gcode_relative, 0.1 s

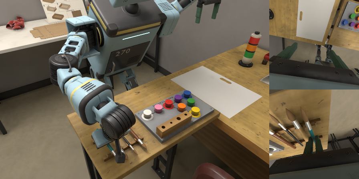R 558 -396 47, -48 -2 -88, 0 -100 2, 9. L 367 285 316, 0 0 -100, 0 -100 0, 110. Base. Camera 990 -563 610, -67 45 -59, 56 83 0

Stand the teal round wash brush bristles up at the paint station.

T1 G91 G1 X2.8 Y14.5 Z5.8 A0.1 B-4.0 C0.0 S0.0
